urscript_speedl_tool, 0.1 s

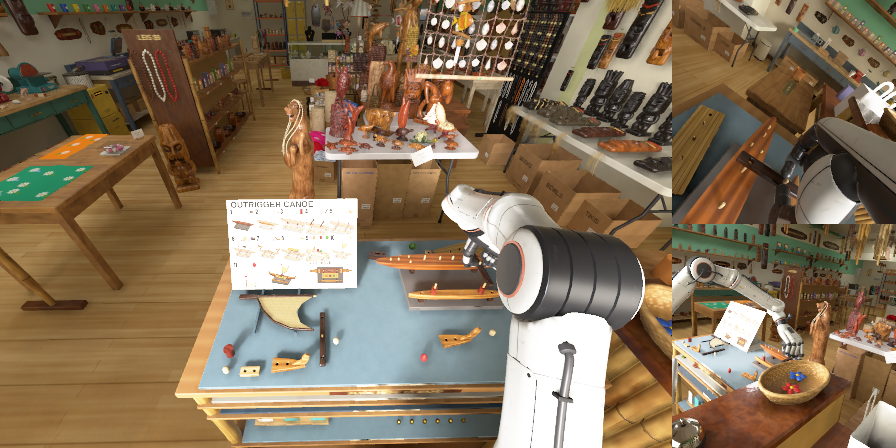R 454 644 588, 0 100 0, 100 0 1, 1, tips 25 50 154, 27 82 157, 9 64 89, -14 60 80, -31 60 72. Base. Camera 758, 0 62 78, 100 0 0

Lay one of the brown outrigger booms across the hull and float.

speedl(in_tool([-0.006, -0.007, 0.023, -0.09, 0.08, 0.19]), a=5)
rq_move(255)
set_thumb([0.011, 0.006, 0.002])
set_index([0.000, 0.000, 0.000])
set_middle([0.000, 0.000, 0.000])
set_ring([-0.004, 0.015, -0.016])
set_little([0.000, 0.000, 0.000])
set_base([0.000, 0.000, 0.00])
